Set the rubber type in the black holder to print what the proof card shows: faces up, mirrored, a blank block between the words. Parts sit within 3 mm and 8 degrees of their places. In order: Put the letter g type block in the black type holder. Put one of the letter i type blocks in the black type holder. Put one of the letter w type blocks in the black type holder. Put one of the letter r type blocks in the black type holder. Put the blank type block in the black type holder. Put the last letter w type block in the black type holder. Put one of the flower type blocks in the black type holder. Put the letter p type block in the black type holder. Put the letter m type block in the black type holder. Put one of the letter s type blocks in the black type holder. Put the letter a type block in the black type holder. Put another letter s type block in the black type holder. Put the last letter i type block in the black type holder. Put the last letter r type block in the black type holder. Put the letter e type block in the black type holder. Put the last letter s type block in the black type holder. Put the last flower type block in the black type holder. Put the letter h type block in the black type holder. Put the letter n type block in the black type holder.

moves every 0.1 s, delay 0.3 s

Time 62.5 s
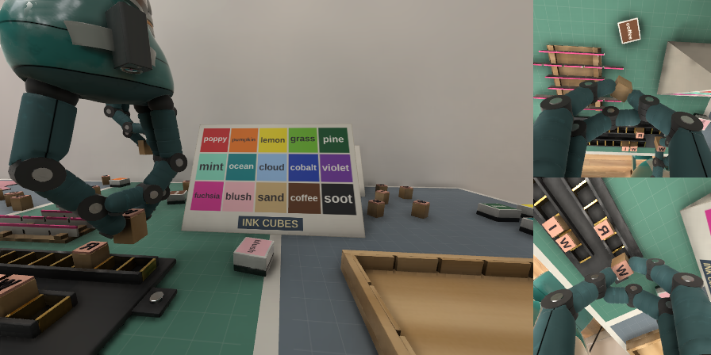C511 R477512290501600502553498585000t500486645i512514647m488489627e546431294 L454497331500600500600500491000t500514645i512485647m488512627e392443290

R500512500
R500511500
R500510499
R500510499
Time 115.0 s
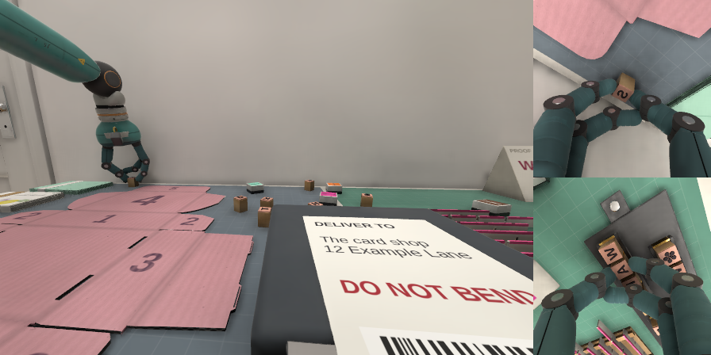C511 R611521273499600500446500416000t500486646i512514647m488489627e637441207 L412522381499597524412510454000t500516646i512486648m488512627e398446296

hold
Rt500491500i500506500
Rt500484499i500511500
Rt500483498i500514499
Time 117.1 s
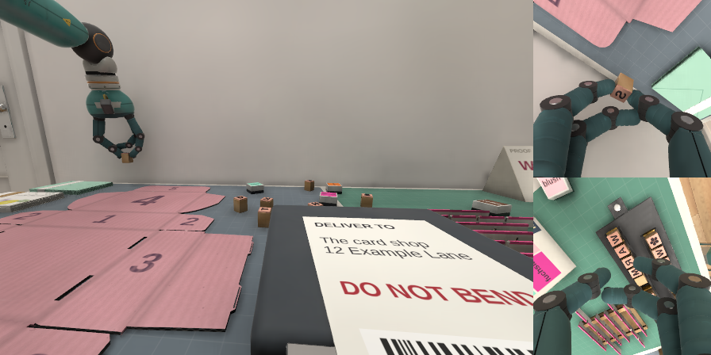C511 R611503273499600500446500416007t500479646i512520647m488487626e636441204 L412504377499597524412510454000t500514645i512485647m488511627e396439291

hold
R500500500
hold
hold
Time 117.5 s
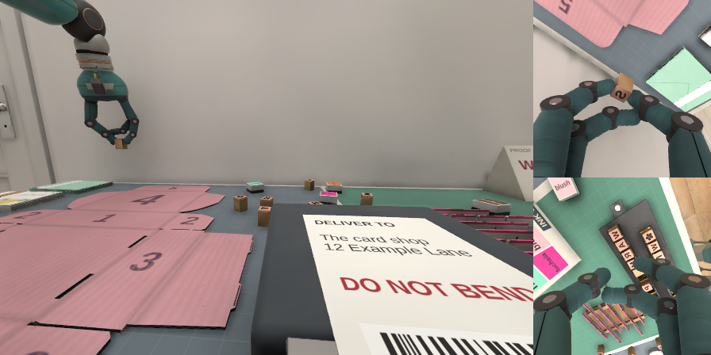C511 R611497273499600500446500416007t500479646i512520647m488487626e636441204 L411497375499597524412510454000t500514645i512485647m488511627e394435288

B500498500
B500494500
B500490500
B501486500
B501482500
B501479500
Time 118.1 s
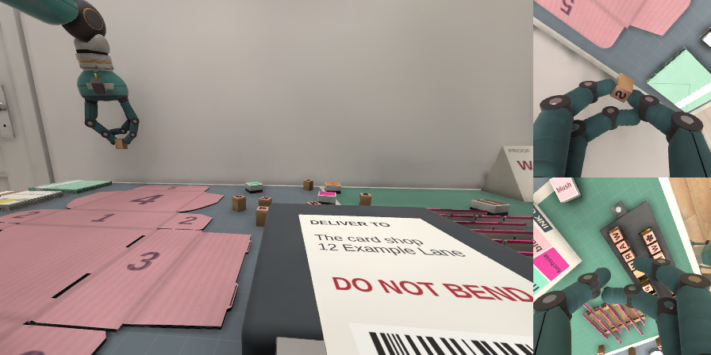C511 R611497273500600500446500416007t500479646i512520647m488487626e636441204 L411497375499597524412510454000t500514645i512485647m488511627e394435288

B501475500
B501472500
B502469500
B502468499
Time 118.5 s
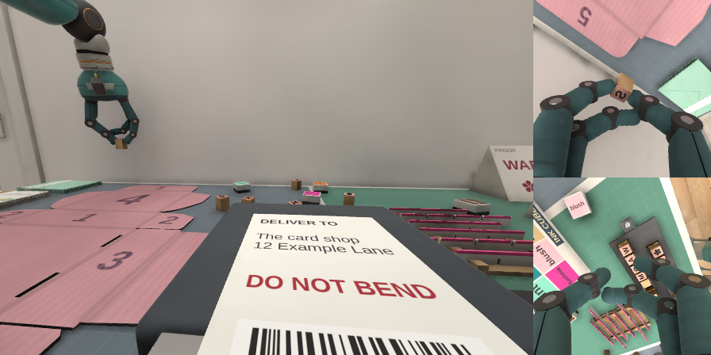C511 R611497273500600500446500416007t500479646i512520647m488487626e635441204 L411497375499597524412510454000t500514645i512485647m488511627e393435288

B502466499
B501464500
B501462500
B502462500
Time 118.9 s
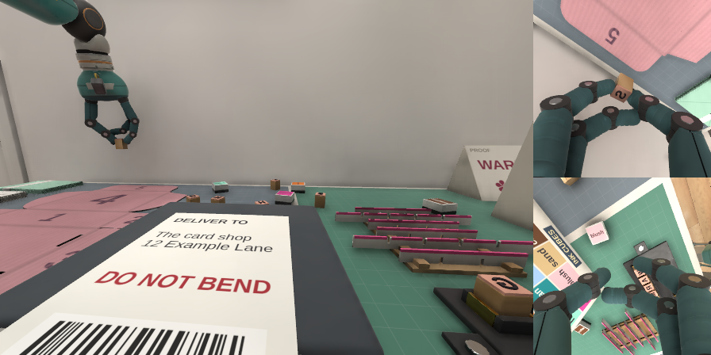C511 R611497273500600500446500416007t500479646i512520647m488487626e635441204 L411497375499597524412510454000t500514645i512485647m488511627e392435288

B502462500
B502462500
B502462500
B502463500
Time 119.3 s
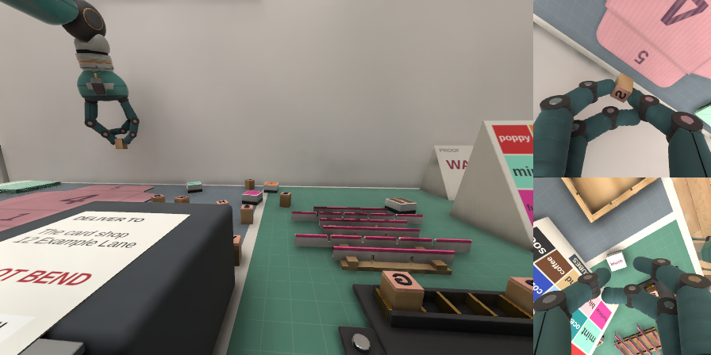C511 R611497273500600500446500416007t500479646i512520647m488487626e634441204 L411497375499597524412510454000t500514645i512485647m488511627e392435288

B501465500
B501467499
B501469499
B501472500
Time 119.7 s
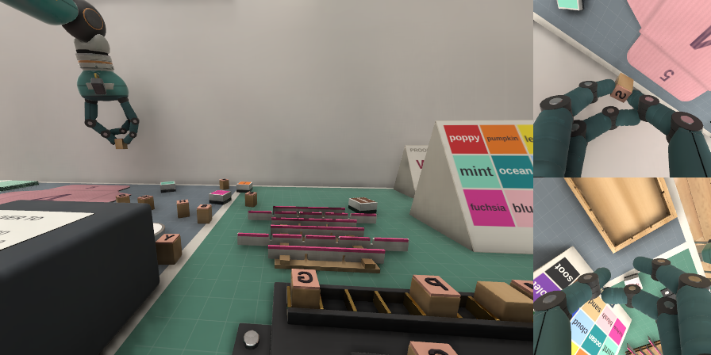C511 R611497273499600500446500416007t500479646i512520647m488487626e634441204 L411497375499597524412510454000t500514645i512485647m488511627e392435288

B501475500
B501478500
B501481500
B501485500
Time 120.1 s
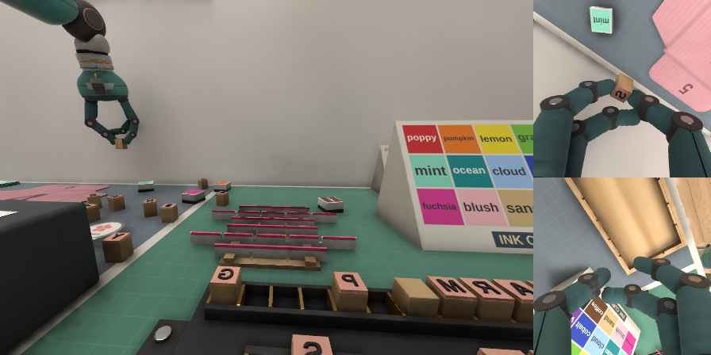C511 R611497273499600500446500416007t500479646i512520647m488487626e635441204 L411497375498597524412510454000t500514645i512485647m488511627e393435288

B501489500
B501493500
hold
hold
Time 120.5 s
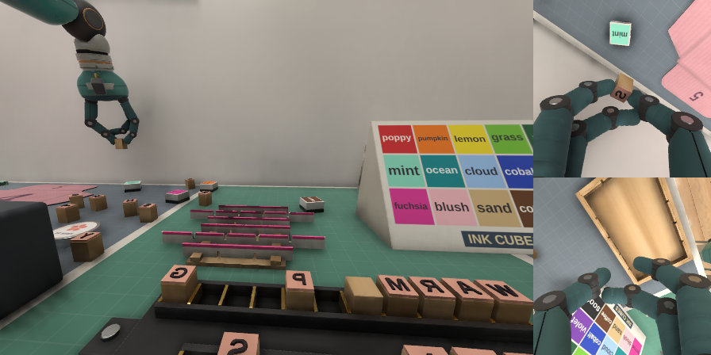C511 R611497273499600500446500416007t500479646i512520647m488487626e636441204 L411497375498597524412510454000t500514645i512485647m488511627e394435288

hold
R501501505500502500500 L507501492500511500500
R503503510500505500500 L516502483500523500500
R503505515500507500500 L524503475500534500500
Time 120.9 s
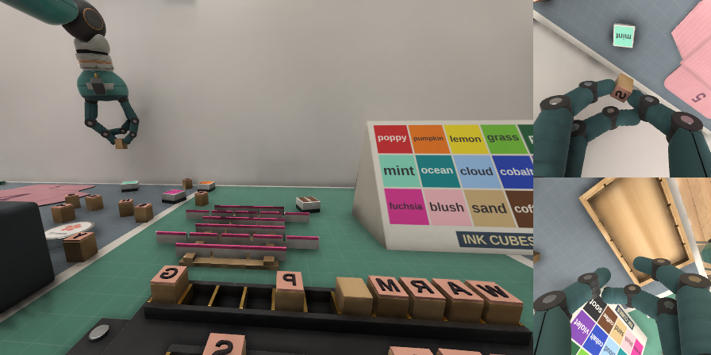C511 R611497273499600500446500416007t500479646i512520647m488487626e637441204 L411497375499597524412510454000t500514645i512485647m488511627e394435288

R504505518500509500500 L529504469500542499500
R505506521500510500500 L533505465500548499500
R505506522500510500500 L536505464500550499500e491502490
R505506522500510500500 L536505464500551500500e496500495
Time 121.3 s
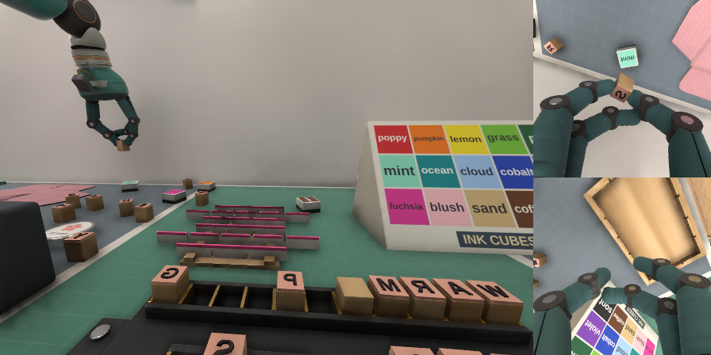C511 R612498278499600500440500420007t500479646i512520647m488487626e637441208 L419498367508597523401510490000t500514645i512485647m488511627e390436284

R506506522500511500500 L536505464500552500500e499502500
R505505522501511500500 L536505464499552500500e503501504
R505503523501511500500 L537505464499551500500e507500509
R506501523500511500500 L537503464499552500500e510499512
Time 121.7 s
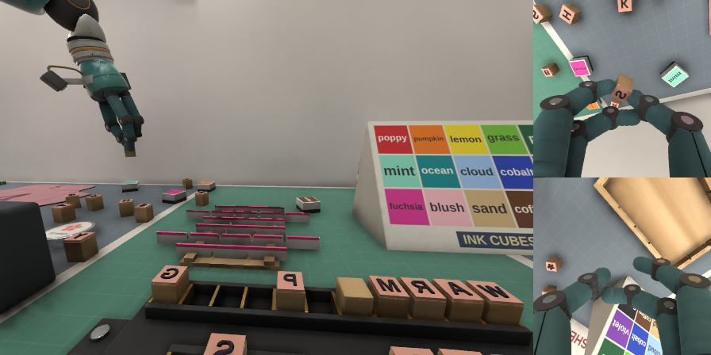C511 R614501288499600500428499430007t500479646i512520647m488487626e639442217 L435500351521597511421510560000t500514645i512485647m488511627e385437279

R506500523500511500500 L537502464499551500500e513498514
R505500522500511500500 L537502464499551500500e516497516
R505500522500511499500 L537500464500551500500e521496519
R505502523500511499500 L538500463500552500500e525495521
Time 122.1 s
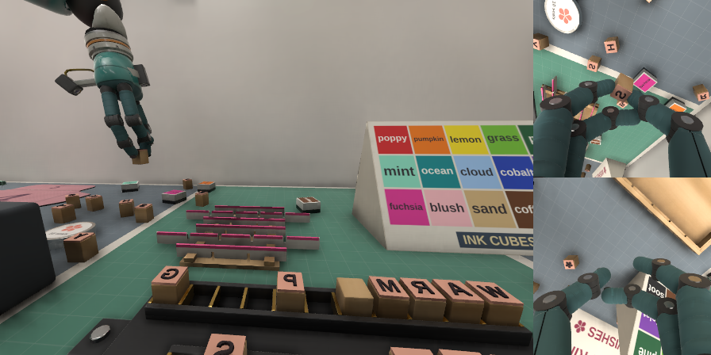C511 R617502297499600500418499443007t500479646i512520647m488487626e640444226 L451502335522597492486512598000t500514645i512485647m488511627e388437283

R505504522500510500500 L538500463499551500500e529495522
R506506522500510500500 L538500463499551500500e534495523
R506508521500510500500 L538501463500551500500e538496523
R505508521501510500500 L538502463500551500500e543495522
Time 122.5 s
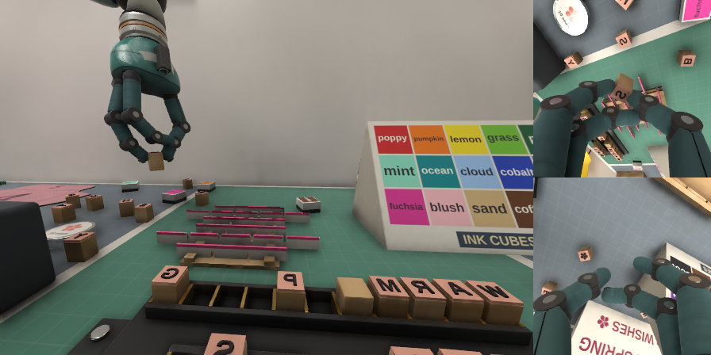C511 R619502307500600500410500457007t500479646i512520647m488487626e639446235 L467502318510597478558512581000t500514645i512485647m488511627e397436290

R505509521501510500500 L538505462500551501500e549495521
R505509521500510500500 L537507462500551501500e553497519
R505510521500510500500 L537509462500550500500e556500516
R504510521500510500500 L537510462500550500500e559502512
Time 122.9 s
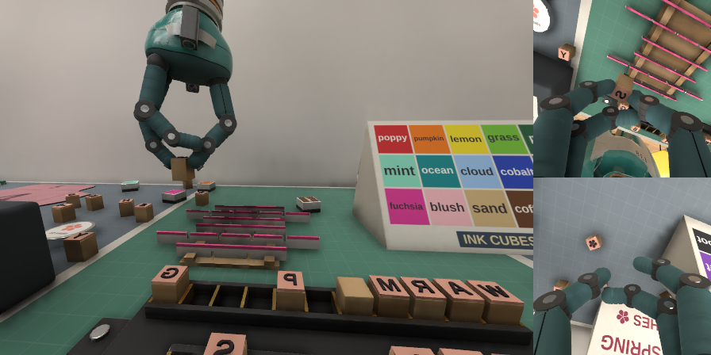C511 R622505317500600500404500472007t500479646i512520647m488487626e638449244 L483503302491597477598513517000t500514645i512485647m488511627e413433300

R504510520500510499500 L536511462500550500500e562503507
R505510518500509499500 L534510466500546500500e558503502
R504509515501508500500 L530510470500540500500
R502508511501505500500 L522511476500531499500
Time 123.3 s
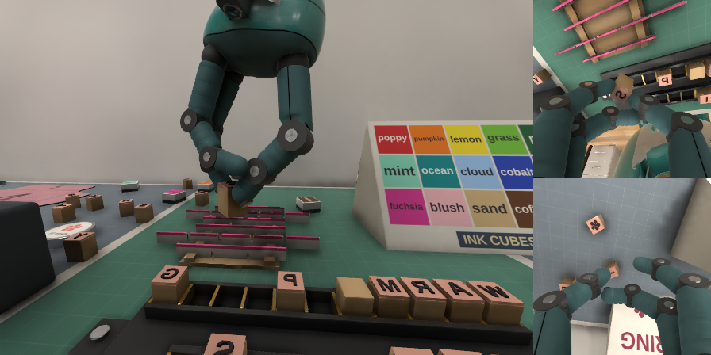C511 R624510326500600499401500486007t500479646i512520647m488487626e636452252 L499507286477597491582515445000t500514645i512485647m488511627e438433307

R501506507500503500500 L515511483500521499500
R501503504 L507507492500511500500
hold
R500500500 L500500500499500499500
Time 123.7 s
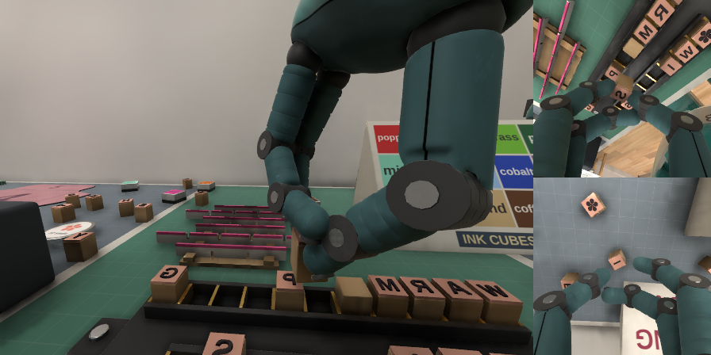C511 R625513332500600500400500496007t500479646i512520647m488487626e634455258 L510511274475597505542515410000t500514645i512485647m488511627e460435307

L500500500
R500500500 L500500501
R502500501 L501500506499501500500
R504502502501499500500 L502501510498503500500
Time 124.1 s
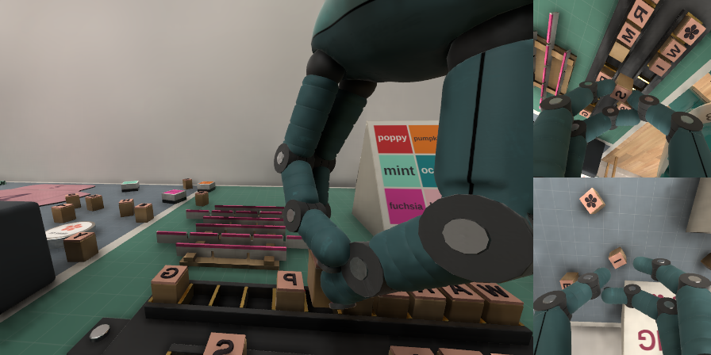C511 R626514332500600500400500497007t500479646i512520647m488487626e634455259 L512512273476597506536514408000t500514645i512485647m488511627e464436307

R504505502 L502502512
R502507501 L502503512499501500500
R500509500 L501505508
R499510499 L500506503
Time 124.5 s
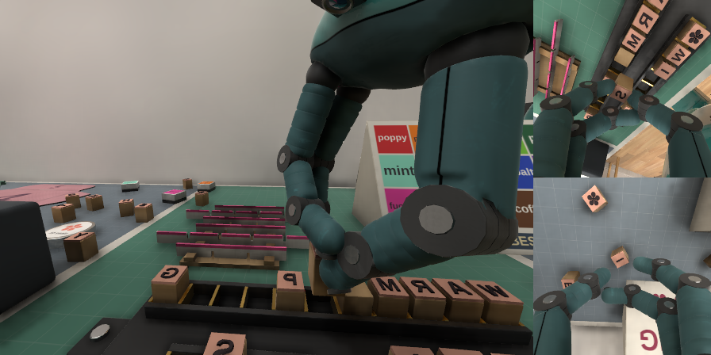C511 R627515333500600500400500496007t500479646i512520647m488487626e634455259 L512513276476597504534512407000t500514645i512485647m488511627e462437308

R500509500 L500508500
R500508500 L500510499
R500508500 L500510499
R500507500 L500509500e502501500
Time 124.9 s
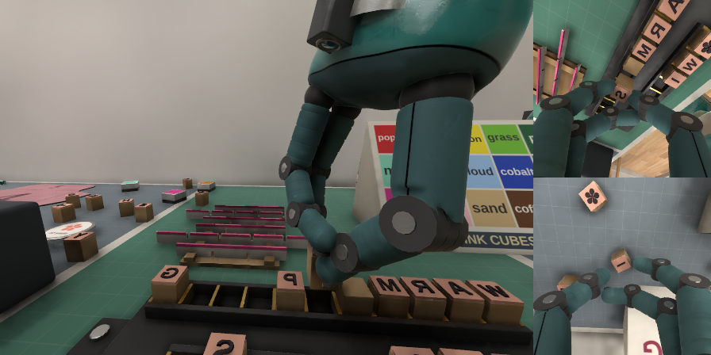C511 R627518333500600500400500496007t500479646i512520647m488487626e634456259 L512515278476597504533512406000t500514645i512485647m488511627e461439309

R500504500 L500509500
R500502500 L500508500
L500506500
L500502500
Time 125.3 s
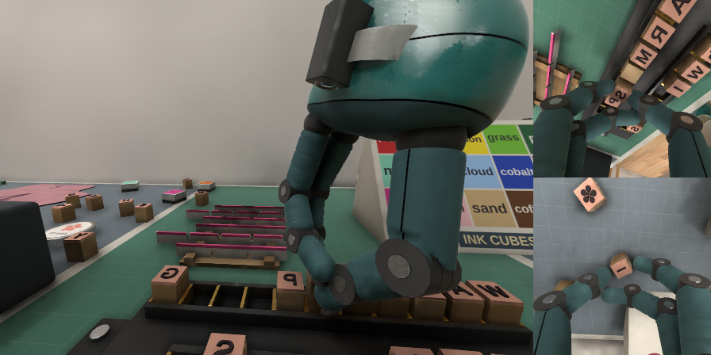C511 R627521333500600500400500496007t500479646i512520647m488487626e634458259 L512519278476597504533512406000t500513645i512485647m488511627e462441309

hold
hold
Rt500507500i500493500
hold
hold
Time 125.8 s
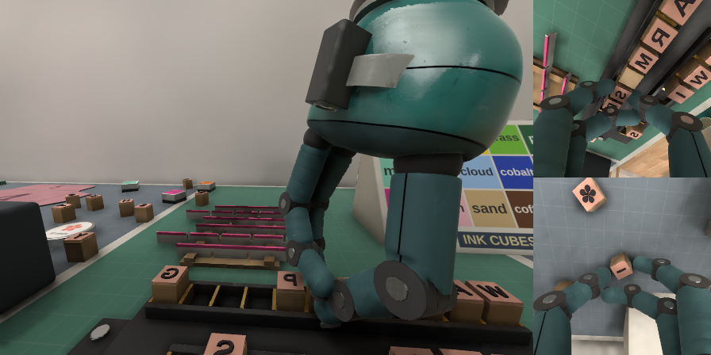C511 R627522333500600500400500496007t500479646i512520647m488487626e634458259 L512521278476597504533512406000t500513645i512485647m488511627e463442309

hold
Rt500504499i500496500
Rt500506498i500495499
Rt500508497i500493498
Rt500509496i500493497
Rt500510496i500492497
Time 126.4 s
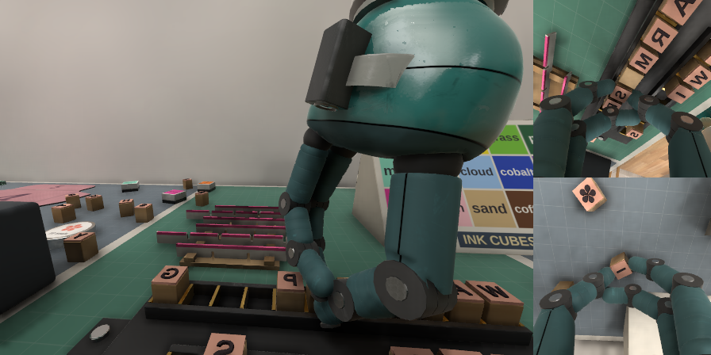C511 R627522333500600500400500496001t500484646i512515647m488488627e634458259 L512521278476597504533512406000t500513645i512485647m488511627e463442309

Rt500511496i500491496
hold
hold
Lt500511500i500494500
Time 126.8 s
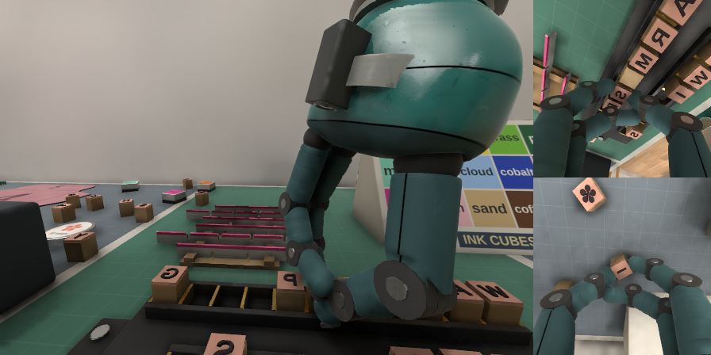C511 R627522333500600500400500496000t500485645i512514647m488488627e634458259 L512521278476597504533512406000t500513645i512485647m488511627e463442309

Lt500517499i500491500
Lt500518499i500489500
Lt500504500i500496500
Lt500495501i500501500
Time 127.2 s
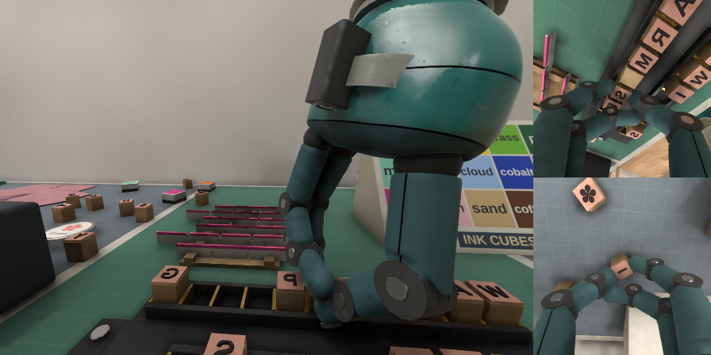C511 R627522333500600500400500496000t500486645i512514647m488489627e634458259 L512521278476597504533512406000t500515645i512485646m488512627e463442309

Lt500488501i500504500
Lt500493500
Lt500497500i500502500
hold
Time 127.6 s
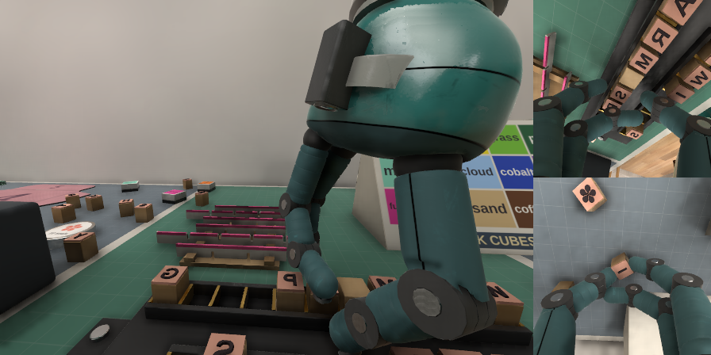C511 R627522333500600500400500496000t500486645i512514647m488489627e634458259 L512521278476597504533512406016t500528645i512476646m488513626e463442309

Lt500501500
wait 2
R500485500 L500484500
R499469499500501500500 L499471501
R492462496500504500500 L494476509500502500500
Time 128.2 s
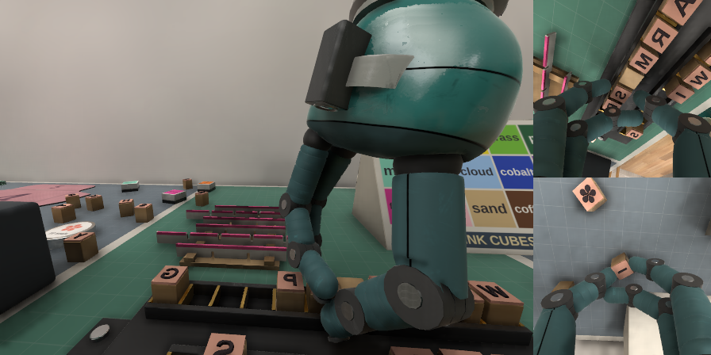C511 R627522333500600500400500496000t500486645i512514647m488489627e634458259 L512521278476597504533512406007t500521645i512480646m488513626e463442309

R484464493499508500500 L488489518500504501500
R475458490499512500500e498483497 L483494528500506502500
R469450487500515500500 L480494534500507503500
R467446485500516500500 L477494536501508503500
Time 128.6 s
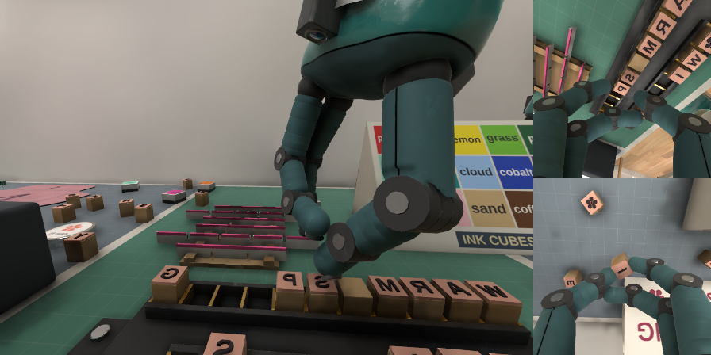C511 R625510332500600501400500500000t500486645i512514647m488489627e634455258 L511512281476597504531512406007t500521645i512480646m488513626e459438309

R466448484499517501500 L477494536501508502500e472499500
R459458482499520501500 L478495536501508502500e472498499
R452471480499523501500 L478496536501508503500e476498498
R446487477500526501500 L478497535501508503500
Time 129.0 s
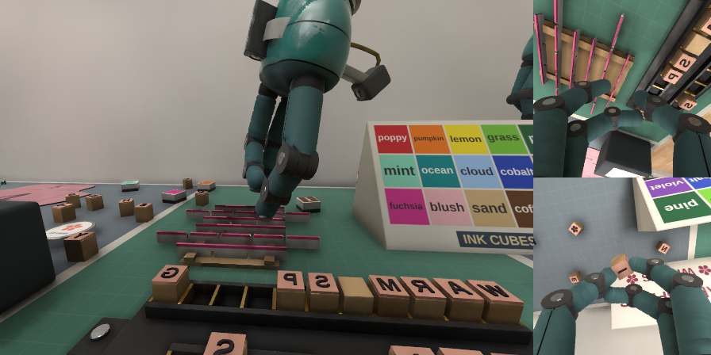C511 R612488326500600501402500522000t500486645i512514647m488489627e633448257 L502510295473596507521513403007t500521645i512480646m488513626e448438310

R442498475500528501500 L478497536501508502500
R442509475500529501500 L478498536501508502500
R443516476500529502500e491495512 L478499536501508502500
R444521477500528502500e488495516 L478500536501508503500
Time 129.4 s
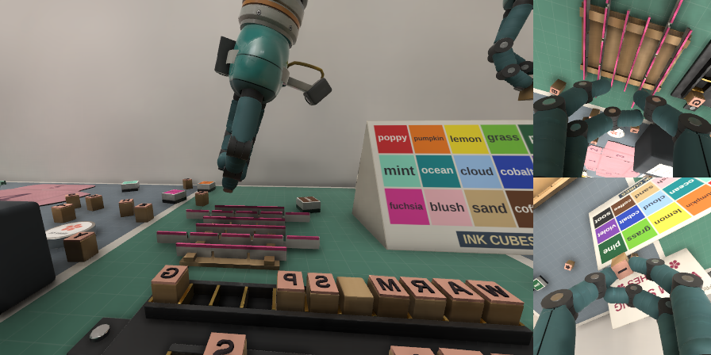C511 R590478317499600501416499555000t500486645i512514647m488489627e631443259 L492508311471595512509515401007t500521645i512480646m488513626e437438309

R444522477500527502500 L478500536501508503500
R443523476500528502500 L478501536501508502500
R444522476500528502500 L477502535502508502500
R444522476500528501500 L477503535502508502500
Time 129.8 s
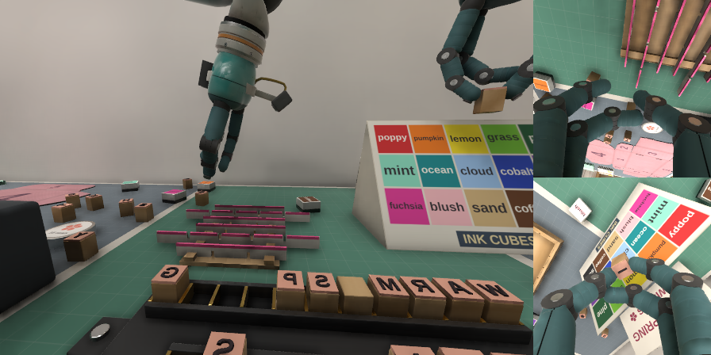C511 R565485307499600502446498584000t500486645i512514647m488489627e627441264 L482507327469594516496515401007t500521645i512480646m488513626e428440308

R444522476500528501500e461494535 L478503535502508502500e489502497
R443522476500528502500e454492534 L478504536502508502500e490502497
R444521476500528502500 L478504536502508502500e491504498
R444518475500528501500 L478506535501508502500e492507499
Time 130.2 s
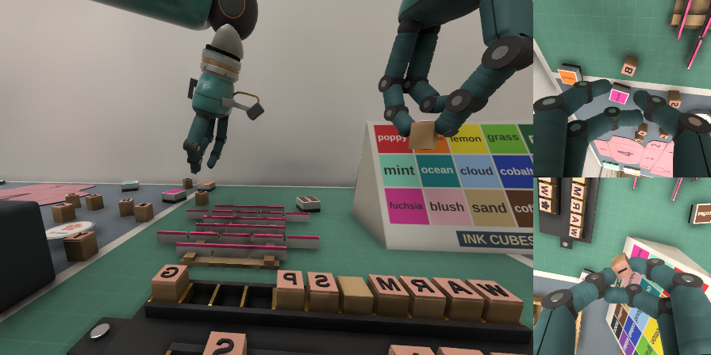C511 R541495296500600503484497599000t500486645i512514647m488489627e616440277 L472508343469593521484517403007t500521645i512480646m488513626e421442307

R444516476500527501500 L479506535502508502500e494505499
R449517478501525501500 L480506532502507501500e494505499
R457520481501522501500 L482505528502506501500
R469519486500516501500 L487506521501505501500
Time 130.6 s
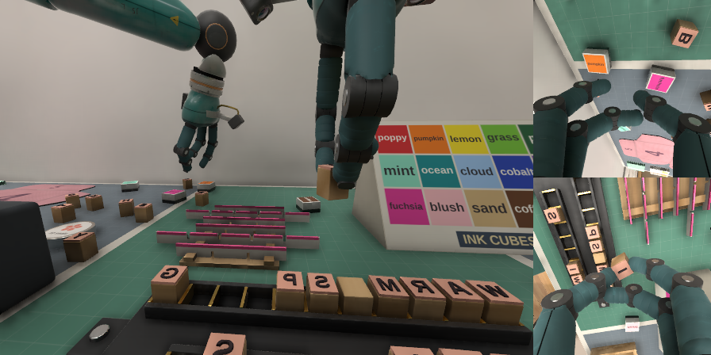C511 R517503286500600504524496597000t500486645i512514647m488489627e593437292 L463511358469591526472517406007t500521645i512480646m488513626e417444306

R479514491500511501500 L492506514501503501500
R490507495 L496504507
R497502498
hold
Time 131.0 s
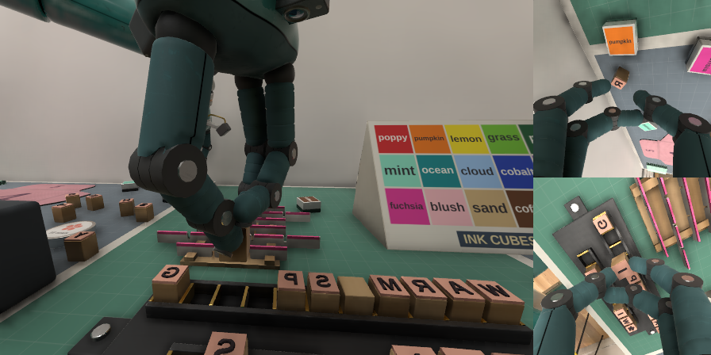C511 R500511279501600505550495586000t500486645i512514647m488489627e570436298 L456513369469590530464518409007t500521645i512480646m488513626e416446306

hold
hold
hold
R501500501499500499500 L498501500
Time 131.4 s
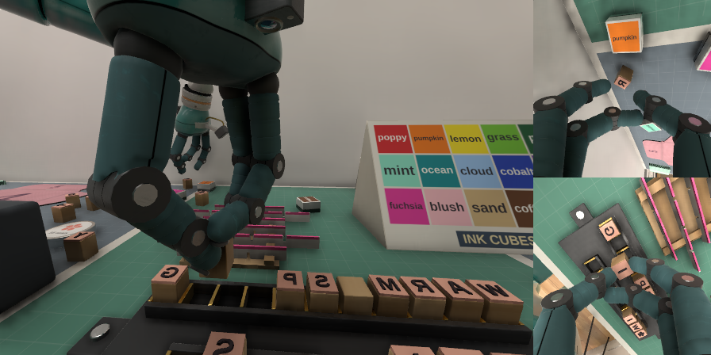C511 R498512278501600505553495585000t500486645i512514647m488489627e566437298 L455514370469590531464519409007t500521645i512480646m488513626e415447306

R503501503498500499500 L496503501500501500500
R503502504 L496506502
R503503503 L497508503
R502504501 L498509503
R501506500 L497509503
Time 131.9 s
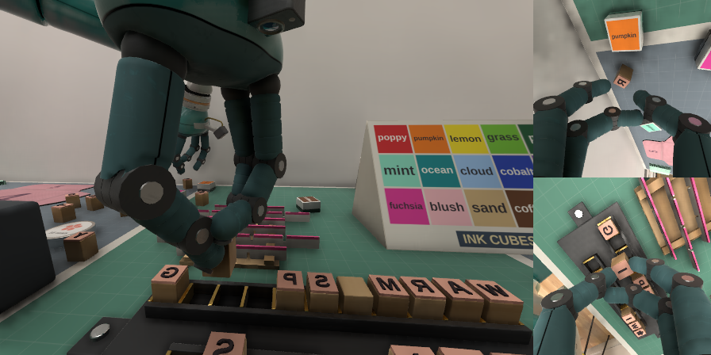C511 R499512279502600504553496585000t500486645i512514647m488489627e567437299 L454514370469590531463519409007t500521645i512480646m488513626e415447306

R500509500 L497509503
R500511500 L497508503
R500510500 L498507503
R500508500 L498506502
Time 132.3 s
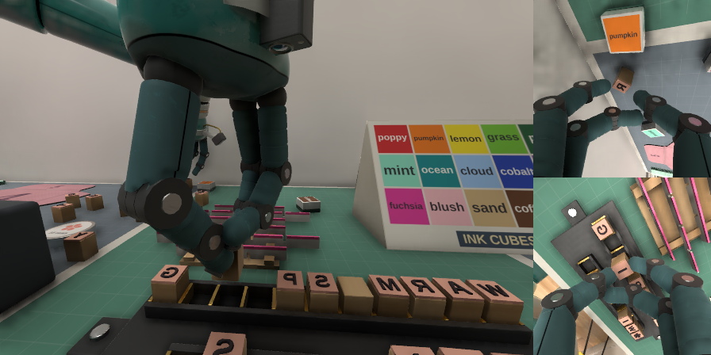C511 R500514280502600503553496585000t500486645i512514647m488489627e568439299 L453518372470590531463519409007t500521645i512480646m488513626e415449306

R500508500 L498505501
R500509500 L499503501
hold
hold
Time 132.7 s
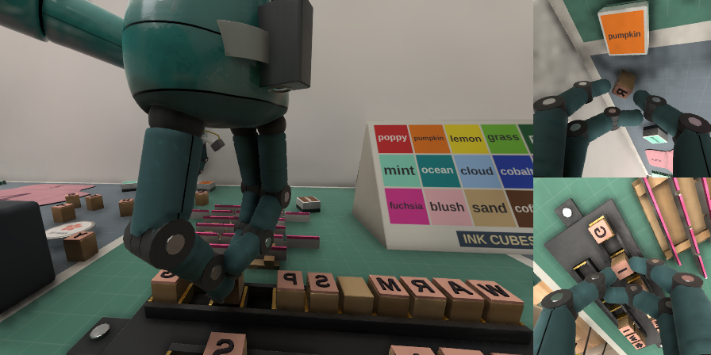C511 R500518280502600503553496585000t500486645i512514647m488489627e567441300 L452521373470590531463519409007t500521645i512480646m488513626e415451307

hold
Lt500493500i500507500
hold
hold
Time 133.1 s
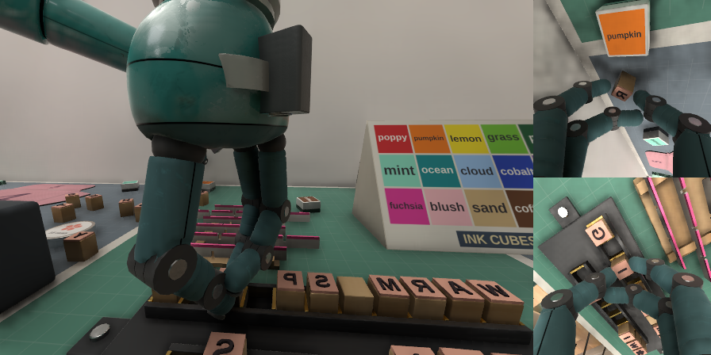C511 R500520279502600503553496585000t500486645i512514647m488489627e566443300 L452522373470590531463519409007t500521645i512480646m488513626e415451307

Lt500497500
Li500504500
Lt500495499i500505500
Lt500493498i500507499
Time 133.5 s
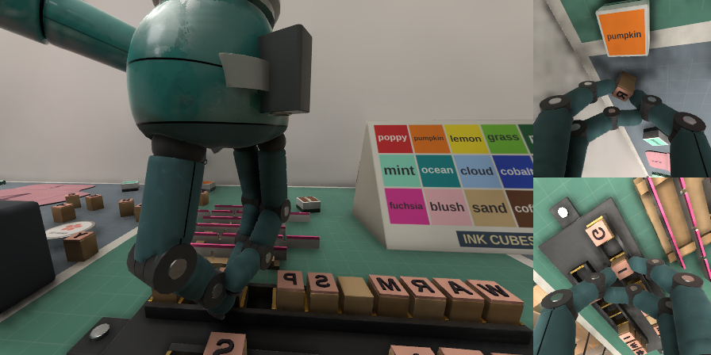C511 R500520280502600503553496585000t500486645i512514647m488489627e566443300 L452522373470590531463519409001t500516646i512485647m488512627e415451307

Lt500491497i500507498
Lt500490496i500508497
Lt500489495i500508495
Lt500488494
hold
